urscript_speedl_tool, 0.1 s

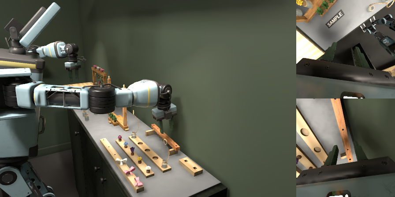R 95 496 1019, 14 99 7, 90 -16 40, 44. L -514 366 1542, 0 100 -2, -35 -2 -94, 51. Base. Camera 602, 0 31 95, 100 -1 0

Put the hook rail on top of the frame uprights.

speedl(in_tool([-0.002, 0.000, 0.058, 0.00, 0.00, 0.00]), a=5) # right
rq_move(154) # right
speedl(in_tool([0.000, 0.000, 0.000, 0.00, 0.00, 0.00]), a=5) # left
rq_move(138) # left
set_base([0.000, 0.000, 0.00])
